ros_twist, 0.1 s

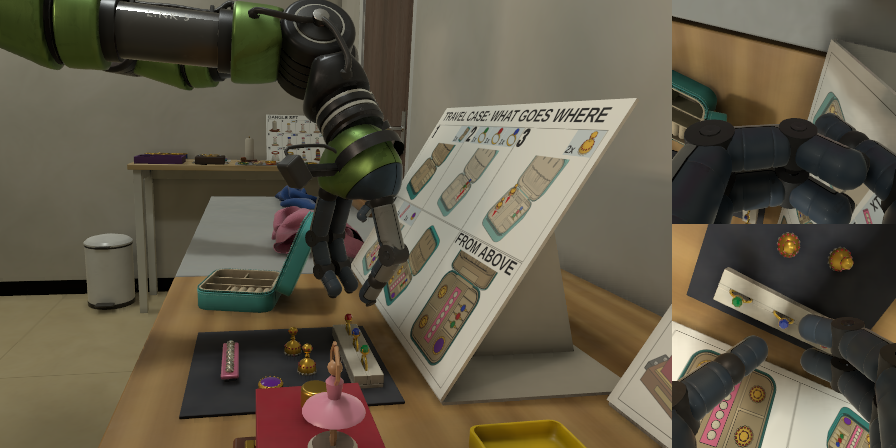R 622 -146 884, 0 0 -100, -73 69 0, 19, tips 0 -19 145, 12 17 147, -12 17 147. L 598 164 907, -17 -24 -96, 93 28 -23, 0, tips 0 28 145, 12 22 98, -12 22 97. Base. Camera 633 -632 1040, -6 98 -20, 100 7 3

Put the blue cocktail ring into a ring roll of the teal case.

right_twist: {linear: {x: -0.009, y: 0.003, z: -0.048}, angular: {x: 0.00, y: 0.00, z: 0.00}}
right_gripper: {position: 0.019}
right_thumb: {thumb_x: 0.000, thumb_y: 0.000, thumb_z: 0.000}
right_index: {index_x: 0.000, index_y: 0.000, index_z: 0.000}
right_middle: {middle_x: 0.000, middle_y: 0.000, middle_z: 0.000}
left_twist: {linear: {x: 0.000, y: 0.000, z: 0.000}, angular: {x: 0.00, y: 0.00, z: 0.00}}
left_gripper: {position: 0.001}
left_thumb: {thumb_x: 0.000, thumb_y: 0.000, thumb_z: 0.000}
left_index: {index_x: 0.000, index_y: 0.000, index_z: 0.000}
left_middle: {middle_x: 0.000, middle_y: 0.000, middle_z: 0.000}
cmd_vel: {linear: {x: 0.000, y: 0.000}, angular: {z: 0.00}}
